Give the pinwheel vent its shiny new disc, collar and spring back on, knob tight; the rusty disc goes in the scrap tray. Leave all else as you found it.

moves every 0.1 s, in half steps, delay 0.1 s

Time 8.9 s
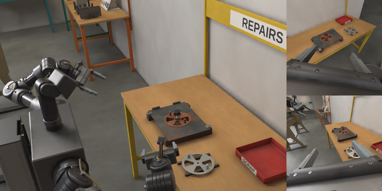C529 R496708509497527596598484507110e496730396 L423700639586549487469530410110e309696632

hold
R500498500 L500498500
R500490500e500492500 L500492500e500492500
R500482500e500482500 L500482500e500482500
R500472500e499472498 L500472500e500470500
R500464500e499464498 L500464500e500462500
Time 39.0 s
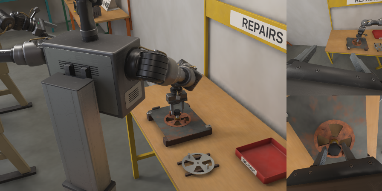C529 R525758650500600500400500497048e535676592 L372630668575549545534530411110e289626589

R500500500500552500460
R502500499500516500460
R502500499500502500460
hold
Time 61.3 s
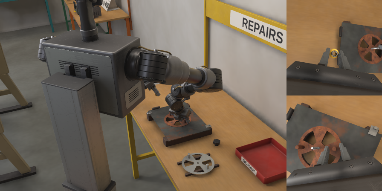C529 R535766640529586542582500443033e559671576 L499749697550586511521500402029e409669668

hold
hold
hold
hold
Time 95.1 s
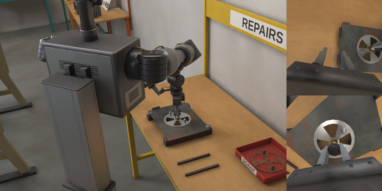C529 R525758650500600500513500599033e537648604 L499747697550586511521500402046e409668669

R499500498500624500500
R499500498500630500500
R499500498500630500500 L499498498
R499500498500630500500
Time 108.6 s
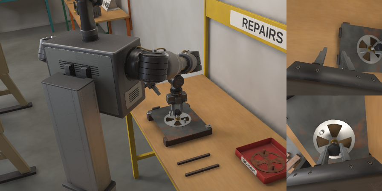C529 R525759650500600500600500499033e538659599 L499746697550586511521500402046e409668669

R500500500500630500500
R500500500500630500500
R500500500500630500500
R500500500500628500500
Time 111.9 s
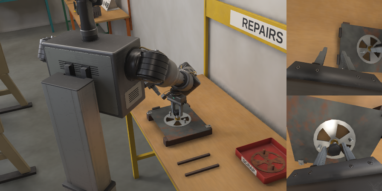C529 R525759650500600500420500560048e534677592 L499746697550586511521500402046e409668669

R499500498500380500500
R500498500500380500500
R500498500500378500500
R500500500500380500500
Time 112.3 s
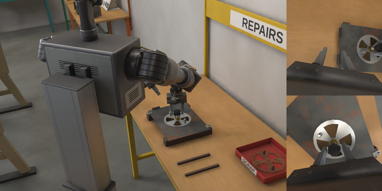C529 R525759650500600500400500491048e535675593 L499746697550586511521500402046e409668669

R500500500500380500500
R500500500500380500500
R500498500500380500500
R499500498498380501500
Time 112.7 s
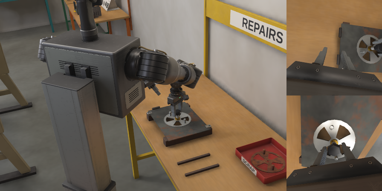C529 R525759650500600500449500414048e537670594 L499746697550586511521500402046e409668669

R500498500500380500500
R500500500500380500500
R500500500500380500500e507474510
R500500500501380502500
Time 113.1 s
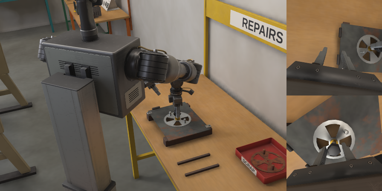C529 R525759650500600500529500404048e538666596 L499746697550586511521500402046e409668669

R500498500501380502500
R500498500500380500500
R497500500500404500460
R500500500500448500460
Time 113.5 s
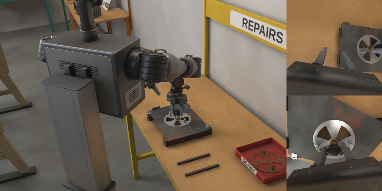C529 R525759650500600500590500457048e538662598 L499746697550586511521500402046e409668669

R500500497500486500460
R500498500500500500465
hold
hold
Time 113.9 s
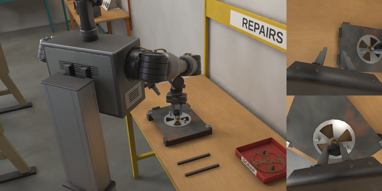C529 R525759650500600500595500469033e539661598 L499746697550586511521500402046e409668669

R500498500500526500500
R500498500500572500500
R500498500500610500500
R500498500500624500500
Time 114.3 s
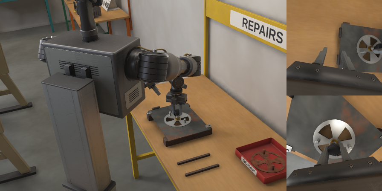C529 R525759650500600500581500442033e538664597 L499746697550586511521500402046e409668669

R500498500500626500500
R502498499500628500500
R502498499500626500500
R502498499500626500500
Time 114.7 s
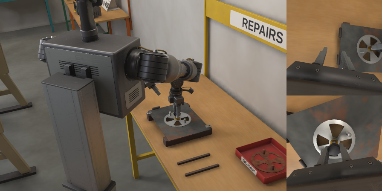C529 R524759650500600500507500400033e538669595 L499746697550586511521500402046e409668669

R502498499500626500500
R502498499500626500500
R502498499500626500500
R502498499498626501500
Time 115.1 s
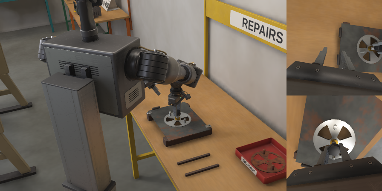C529 R525759650500600500428500430033e536673593 L499746697550586511521500402046e409668669

R500498497498626501500
R500498497498626501500
R500498497498626501500
R500498497498624501500
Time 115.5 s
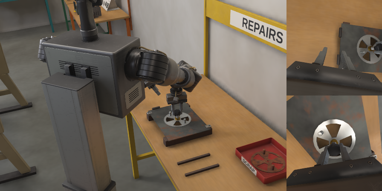C529 R525759650500600500400500500033e535676592 L499747697550586511521500402046e409668669

R500498497498612501500
R500498497500594500500
R499498498500580500500
R499498498500574500500
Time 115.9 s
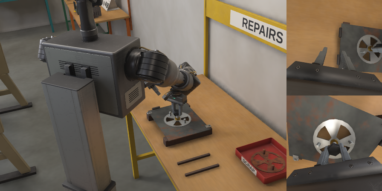C529 R525759650500600500432500573033e533679590 L499747697550586511521500402046e409668669

R499498498500566500500
R499498498501552502500
R499498498501536502500e502500499
hold
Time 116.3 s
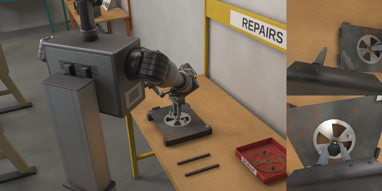C529 R525759650500600500460500592033e532681590 L499747697550586511521500402046e409668669

hold
hold
R502498499500510500527
hold
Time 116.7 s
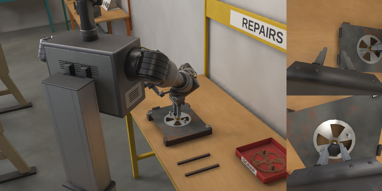C529 R525759650500600500466500594033e532680590 L499747697550586511521500402046e409668669

hold
hold
R498502501500502500500
hold
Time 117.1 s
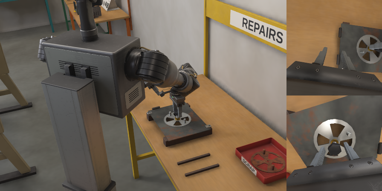C529 R525759650500600500469500595060e532680590 L499746697550586511521500402046e409668669

R498496501500492500500
R499486498500478500500
R500476500500466500500
R500470500502460499500e517476510
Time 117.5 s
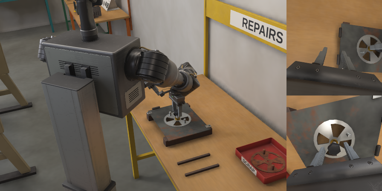C529 R525757650500600500457500590060e533679591 L499746697550586511521500402046e409668669

R500466503502458499500e529456516
R500460497503452498500e547444512
R500454490506446498500e559446498
R496454478514444495500e570472470
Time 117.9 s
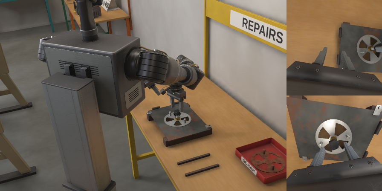C529 R525749650501600503430499571060e542670592 L499747697550586511521500402046e409668669

R495460466526446491500e577502442
R493468458535454486500e582510426
R491468454542472486500e580500423
R488470457542488489500e570488433
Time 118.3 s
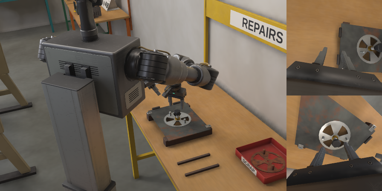C529 R524742642507596525411494546060e557669579 L500746697550586511521500402046e409668669

R488476467532498493500
R492484479520500497500
R496492491
hold
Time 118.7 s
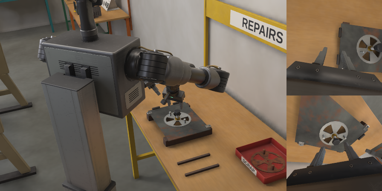C529 R522738637509591541411490544060e564669571 L499746697550586511521500402046e409668669

hold
hold
hold
hold
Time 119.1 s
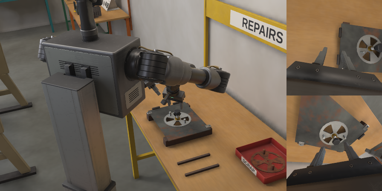C529 R522738637509591541411489544060e564669571 L499746697550586511521500402046e409668669

hold
hold
hold
hold
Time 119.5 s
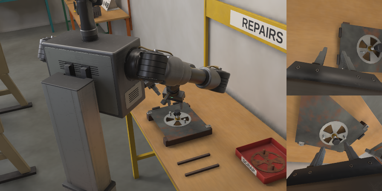C529 R522738637509591541411489544060e564669571 L499746697550586511521500402046e409668669

hold
hold
hold
hold
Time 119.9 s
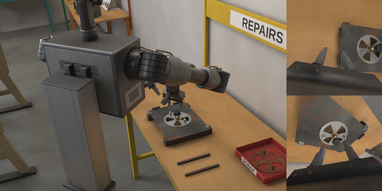C529 R522738637509591541411489544060e564669571 L499746697550586511521500402046e409668669

done
